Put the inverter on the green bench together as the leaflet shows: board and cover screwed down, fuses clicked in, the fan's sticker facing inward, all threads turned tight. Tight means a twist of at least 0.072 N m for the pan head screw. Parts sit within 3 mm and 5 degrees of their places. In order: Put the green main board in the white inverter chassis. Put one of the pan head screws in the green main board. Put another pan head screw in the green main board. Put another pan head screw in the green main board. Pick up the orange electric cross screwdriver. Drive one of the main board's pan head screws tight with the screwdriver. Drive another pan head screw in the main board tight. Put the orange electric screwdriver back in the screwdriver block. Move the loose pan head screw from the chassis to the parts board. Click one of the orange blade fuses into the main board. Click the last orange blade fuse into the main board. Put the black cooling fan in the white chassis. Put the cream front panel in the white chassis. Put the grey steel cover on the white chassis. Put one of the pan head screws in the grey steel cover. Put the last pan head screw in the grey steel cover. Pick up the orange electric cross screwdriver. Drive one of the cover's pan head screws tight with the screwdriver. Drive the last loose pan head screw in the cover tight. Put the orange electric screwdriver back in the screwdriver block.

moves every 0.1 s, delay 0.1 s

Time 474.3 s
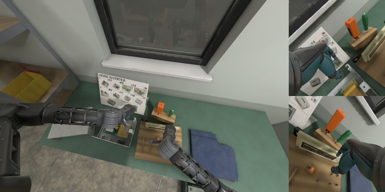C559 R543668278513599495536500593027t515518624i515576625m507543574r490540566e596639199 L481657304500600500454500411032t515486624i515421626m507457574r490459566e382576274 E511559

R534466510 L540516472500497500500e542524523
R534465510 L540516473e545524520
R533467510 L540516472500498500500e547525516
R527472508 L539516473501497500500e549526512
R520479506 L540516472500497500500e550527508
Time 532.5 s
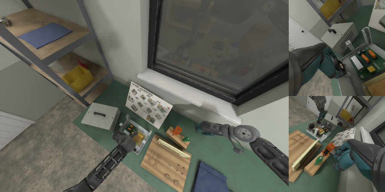C559 R591664280500600500415500552017t515531625i524562626m506563625r490540566e633592186 L452707278494600494583502445029t515483624i515424625m507455563r490457555e415648199 E511559

L500505500
L500506500
L500506500
L500505500
L500505501
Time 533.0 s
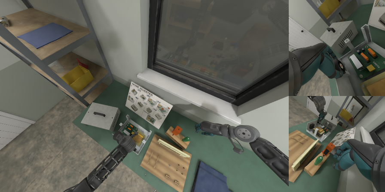C559 R591664280500600500415500552017t515531625i524562626m506563625r490540566e633592186 L452710278494600494583502445029t515483624i515424625m507455563r490457555e415648199 E511559

L500506501
L500506500
L500505500
L500505500
L500506500
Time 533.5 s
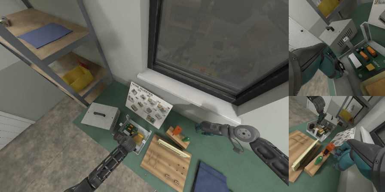C559 R591664280500600500415500552017t515531625i524562626m506563625r490540566e633592186 L452713278494600494583502445029t515483624i515424625m507455563r490457555e416648199 E511559

L500505500
L500500500
hold
hold
hold
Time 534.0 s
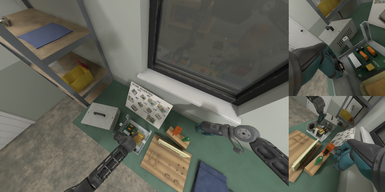C559 R591664280500600500415500552017t515531625i524562626m506563625r490540566e633592186 L452714278494600494583502445029t515483624i515424625m507455563r490457555e416649199 E511559

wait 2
L500499500t501486498i501513498
Lt500495500i500505500
Lt500501500i500499500
Lt500503500i500497500
Lt500505500i500495500
Lt500507500i500493500m500501505r500502504
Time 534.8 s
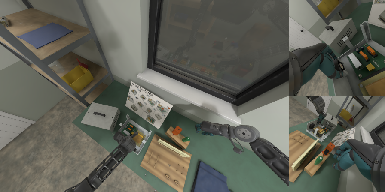C559 R591664280500600500415500552017t515531625i524562626m506563625r490540566e633592186 L452713278494600494583502445032t515485624i515422626m507455563r490457555e416649199 E511559

Lt500505500m500500506r500503506
Lt500502500i500498500m500500506r500502508
Lm499500506
Lr500500504
Lm500500504
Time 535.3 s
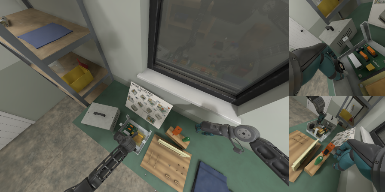C559 R591664280500600500415500552017t515531625i524562626m506563625r490540566e633592186 L452713278494600494583502445040t515491624i515416626m506456571r490460563e416649199 E511559

Lm500500502r500500502
hold
hold
R496503497500504500500t500489500i500511500m500511500 L501495501t500495500i500509500
R491506494500509500500t500485500i500516500m500516500 L502488502
R487510491500514500500 L504476506i500504500
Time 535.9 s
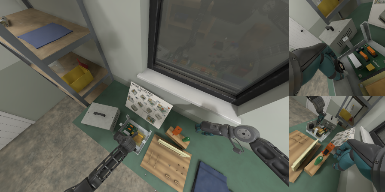C559 R590665280500600500416500554021t515529625i524565626m506565625r490540566e633591186 L452713278494600494583502445038t515490624i515418626m506456574r490460566e416649199 E511559

R483513489500517500500 L506467510500501500500t500496500i500502500
R482514488500518500500 L506467514500505500500
R481513488500518500500 L504474515500509500500t500496500
R481513488500519500500t500499500 L502482515500513499500t501498500i501504499e486499513
R480512488500519500500 L501487515500517499500t501493499i501509498m500500498r500500498
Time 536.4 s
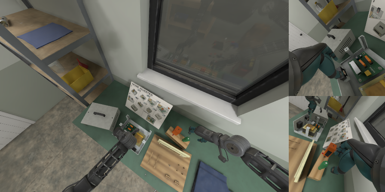C559 R582671274500600500436500576048t515516625i524578626m506579625r490540566e634587183 L455698283494600495579502439029t515484624i515424626m506456574r490460566e416649203 E511559

R480513488500518500500 L500490516500518499500t500499500i500501500m500501500r500501500
R481513489500518500500 L500490516500518499500i499497500m500500501
R482513489500519500500 L500490517500518499500m500500501r500500501
R482512489501519500500 L500490516500518498500i500498500
R482513489501519500500 L500491516500518498500
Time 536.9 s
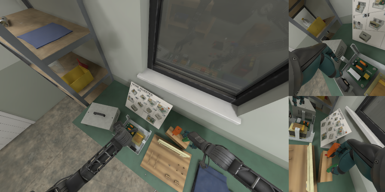C559 R571678268500600500465500594048t515515625i524578626m506579625r490540566e631594179 L455692292494600496556500417025t515481624i515425625m506457574r490460566e406647209 E511559

R482513489500519500500 L500491516501518499500
R482512489500519500500 L500490517501518499500
R482512489500519499500 L500490516500518498500e478490516
R482513489500519499500 L500490516500518498500
R482514489500518500500 L499490517500518499500
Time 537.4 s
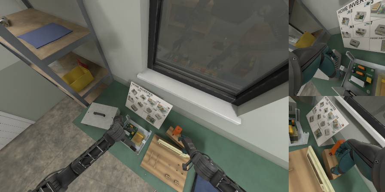C559 R562685262500600500499500600048t515515625i524578626m506579625r490540566e621612171 L456687301496600498526499403026t515482624i515424625m506457574r490460566e396643216 E511559

R485515490500518500500 L500491516500518499500
R488517492500518500500e469528489 L500491516500518498500
R492520495500519500500e469525492 L499490516500518498500
R496522498500518499500e470523494 L500490517500518498500
R498520499500515499500 L501491516500518499500
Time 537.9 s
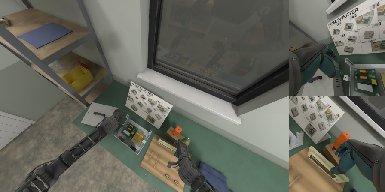C559 R555694257499600500533500594048t515515625i524578626m506579625r490540566e605628164 L455681310498600499492499400026t515482624i515424625m506457574r490460566e386637225 E511559

R499516500500511500500 L500491516500517499500
R501509500500506500500 L500492513500515498500
L500494510500511498500
L500497505500506499500
hold
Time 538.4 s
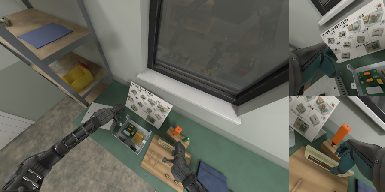C559 R554700257500600500549500587048t515515625i524578626m506579625r490540566e597634163 L455677317500600500465500406026t515482624i515424625m506457574r490460566e380630233 E511559

hold
hold
hold
R503506503500499500500
R505513506500498500500
R504516505
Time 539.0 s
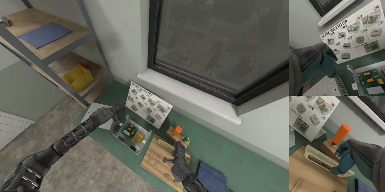C559 R555701257500600500548500588048t515515625i524578626m506579625r490540566e597634163 L456677318500600500463500407026t515482624i515424625m506457574r490460566e379629233 E511559

R501516502
R500515501 L500500500
R500515501
R500515500
R500514499
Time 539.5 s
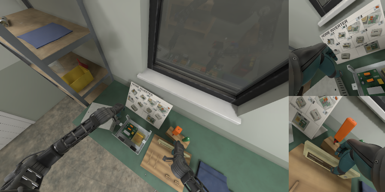C559 R556710259500600500547500588048t515515625i524578626m506579625r490540566e595636165 L456677318500600500463500407026t515482624i515424625m506457574r490460566e379630233 E511559

R500509500
hold
hold
hold
Rt500506500i500495500m500495500
hold
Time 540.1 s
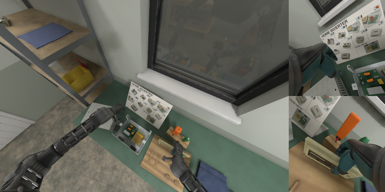C559 R556714259500600500547500588048t515515625i524578626m506579625r490540566e594637165 L456677318500600500463500407026t515482624i515424625m506457574r490460566e379630233 E511559

Ri500495500m500495500
Rt500505500i500494500m500495500
Rt500505500i500494500m500495500
Rt500505500i500494500m500495500
Rt500505500i500494500m500495500
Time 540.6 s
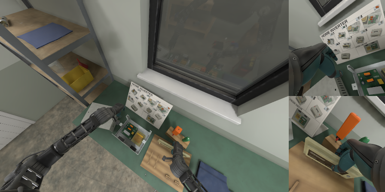C559 R556714259500600500547500588030t515524625i524569626m506570625r490540566e594637165 L456677318500600500463500407026t515482624i515424625m506457574r490460566e379630233 E511559

Rt500505500i500494500m500495500
Rt500505500i500494500m500495500
Rt500501500i500499500m500495500
Rm500495499
Rt501511497i499494498m500497498
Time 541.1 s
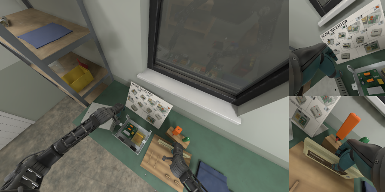C559 R556714259500600500547500588022t515527625i524563626m506563626r490540566e594637165 L456677318500600500463500407026t515482624i515424625m506457574r490460566e379630233 E511559

Rt503527491i498486496m500491496r500500498
Rt505540482i497480492m499484492r500500497
Rt505541480i497477491m499481491r500500497
Rm499481490r500500497
Rr500500497
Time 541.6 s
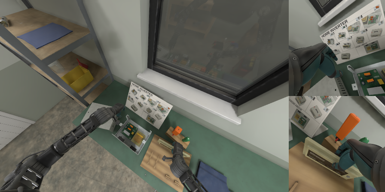C559 R556713259500600501547499588015t516531624i526561625m506562625r490540562e594637165 L456677318500600500463500407026t515482624i515424625m506457574r490460566e379630233 E511559

hold
R498502498499499501500t503540479r500501497
hold
hold
R498498498i492479491r500501498
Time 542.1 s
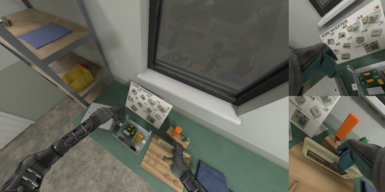C559 R556713259500600501547499588015t517531624i528560625m505562625r490541558e594637165 L456677318500600500463500407026t515482624i515424625m506457574r490460566e379630233 E511559

R498493498
R499486500e507496502
R500478501t505538481i496477490m500480490r500501499
R499464502
R495454502
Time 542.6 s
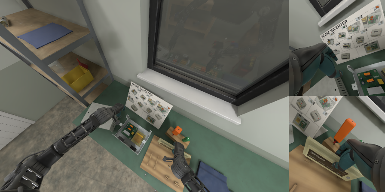C559 R556706259500600500547500588015t515533624i522562626m503562625r490543556e596635165 L456677318500600500463500407026t515482624i515424625m506457574r490460566e379630233 E511559

R489453505500497500500
R481459507500493500500e503502511
R473467509499488500500t503538481i499475489
R467474510499485500500
R466481510500484500500
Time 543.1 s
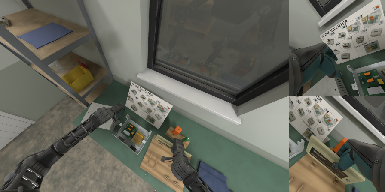C559 R546685262500600500535500594014t516532624i515562625m502560625r490543556e598635168 L456677318500600500463500407026t515482624i515424625m506457574r490460566e379630233 E511559

R469486508500483500500t501538481
R478491506500483500500
R485495503500484501500t500538481
R488497502500484501500
R489497502500483500500t499538481
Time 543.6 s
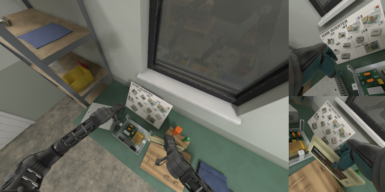C559 R533679265500600499506501600014t516532624i515562625m502560625r490543556e597638176 L456677318500600500463500407026t515482624i515424625m506457574r490460566e380630233 E511559

R489497503500483500500
R489498502500484501500t498537481e512494513
R488498502500484501500
R488498502500483500500
R488498502500483500500
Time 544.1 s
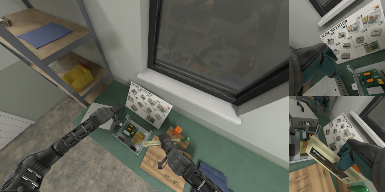C559 R527678266500600499475500597015t513532624i516562625m502561625r490543556e602636183 L456677318500600500463500407026t515482624i515424625m506457574r490460566e379630233 E511559

R488498502500484501500t499537481i504474489
R488498502500484501500
R489498502500483500500
R489498502500483500500i500479490m503480489
R488498502500484500500t505538482i499481491
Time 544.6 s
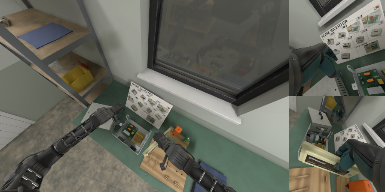C559 R521678267500600500446500584015t507532623i522559625m503563626r490543556e605634190 L456677318500600500463500407026t515482624i515424625m506457574r490460566e380630233 E511559

R487498501500484501500t508537483i498484493m501477488
R488498502500484501500t514536484i496490496
R489498502500483500500t520534485i497493497m498474486
R488498502500484500500t520536484i496487494
R490498502500487500500i496482492m506476486
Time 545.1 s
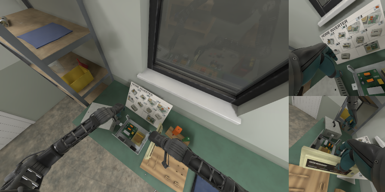C559 R514677268500600500423500564014t504533623i525559625m501564626r490543556e606632200 L456677318500600500463500407026t515482624i515424625m506457574r490460566e379630233 E511559

R493498501500490500500
R496499500500494500500t515537482
hold
Rt515538482i495480491
hold
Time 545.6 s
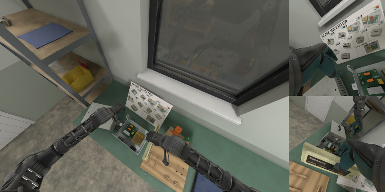C559 R511676269500600500416500554015t508532623i525560625m502563625r490543556e606632205 L456677318500600500463500407026t515482624i515424625m506457574r490460566e380630233 E511559

Rm503479488 B500500501
B500500508
Ri500477490m502482490 B500500520
B500500536
B500500549
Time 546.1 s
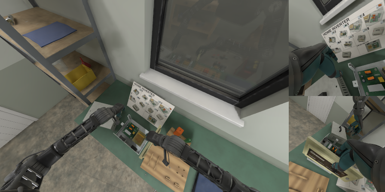C559 R515679272500600500415500553015t515531624i527559625m506561625r490543556e611634208 L458679320500600500465500406026t515482624i515424625m506457574r490460566e384632235 E511559

B500500560
B500500568
B500500573
B500500573
B500500571
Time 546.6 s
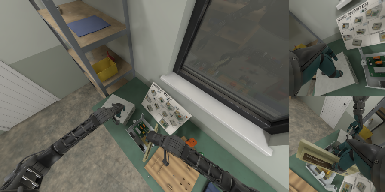C558 R513673273500600500415500552015t514530624i531557625m507562625r490543556e609628208 L455673320500600500465500406026t515482624i515424625m506457574r490460566e382626237 E511559

Rt508540480i489480490m498480488 B500500566
B500500557
B500500546
B500500533
B500500518
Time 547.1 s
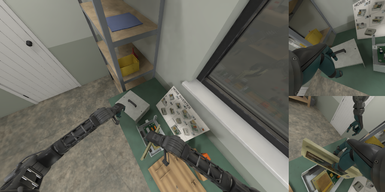C559 R512676269500600500415500553015t516529625i528558625m500559623r490543556e607631204 L455676317500600500464500407026t515482624i515424625m506457574r490460566e381629232 E511559

Ri491478489m505483491
hold
Rt507542479m503483492
Ri494478490m498487494
hold
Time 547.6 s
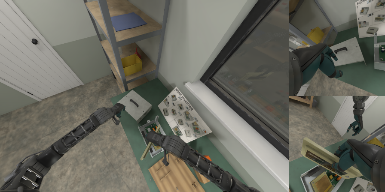C559 R513676268500600500416500554015t517529625i525558625m510559623r490543556e607631204 L457676317500600500463500407026t515482624i515424625m506457574r490460566e381629232 E511559

hold
Ri490479489m496484492
hold
Rt511542479
Ri495480490
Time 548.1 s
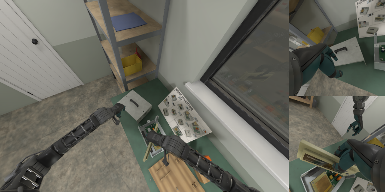C559 R513676268500600500416500554015t513530624i524558625m508561624r490543556e607631204 L457676317500600500463500407026t515482624i515424625m506457574r490460566e381629232 E511559

R501500501500499500500 L502501501
R505500504500496500500 L511504504498500500500
R511501509501492501500t504542479i501480492m499488494 L523507509496499499500
R518502515502488501500 L536511514494499499500
R522502518502484501500t498540480i501478491 L544514517492499499500
